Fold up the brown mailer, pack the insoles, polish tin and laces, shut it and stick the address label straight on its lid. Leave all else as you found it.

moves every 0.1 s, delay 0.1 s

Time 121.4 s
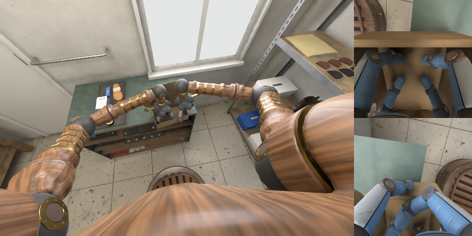C560 R521699382515599508460513409087t500490678i474500613m500597679r494516673e609616345 L479706371501600500410501543055t500537679i538500679m500462679r462499679e395629309

R497506499495500498500
R496509499495499498500r515489490
R496511499494499498500r515488491
Rm498499500r515488491
Rm497498500
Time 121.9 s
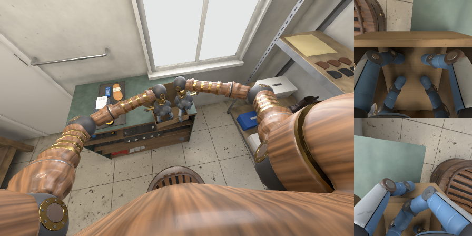C560 R521700383518598500460507409087t500492676i474500613m501599678r495518672e605616348 L479706371500600500410500543055t500537679i538500679m500463679r462500679e395629310

Rm496496501
Lm498499501
hold
R496509497
R496510497 Lt500506502
R496511497
Lr489499503
R496511497
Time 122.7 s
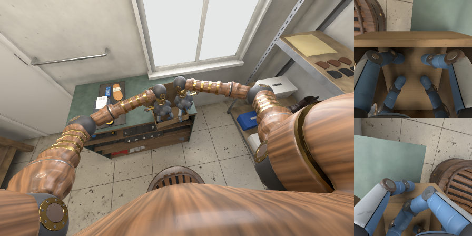C560 R521701383518598500460507408086t500492676i474500613m500598679r495518672e604616348 L479706371500600500410500543055t500537679i538500679m500463679r462500679e395629310

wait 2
R496506497 L497508499i506499502m498498500
R496501498 L497504500
R495501502499500500500 L497503504i506499502r492500503
R494501507499501500500 L496503510500501500500m501500500e503494506
R494501514500502500500 L494503519500503499500t500504501m502501500e506490510
